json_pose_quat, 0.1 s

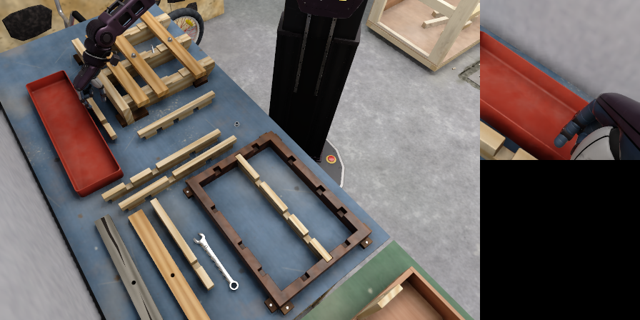R 317 -616 81, 14 16 -98, 76 -66 0, 19, tips 12 17 105, 13 61 106, 5 36 63, -8 33 55, -18 33 50. Base. Camera 928 -34 875, -54 -12 -84, -23 97 1
{"arm": {"position": [0.317, -0.616, 0.081], "rotation": [0.044, -0.905, -0.413, -0.097], "gripper": 0.019, "thumb": [0.012, 0.017, 0.105], "index": [0.013, 0.061, 0.106], "middle": [0.005, 0.036, 0.063], "ring": [-0.008, 0.033, 0.055], "little": [-0.018, 0.033, 0.050]}, "base": [0.000, 0.000, 0.000]}

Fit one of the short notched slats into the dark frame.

{"arm": {"position": [0.318, -0.616, 0.076], "index": [0.012, 0.061, 0.106], "ring": [-0.009, 0.033, 0.056], "little": [-0.018, 0.033, 0.049]}}
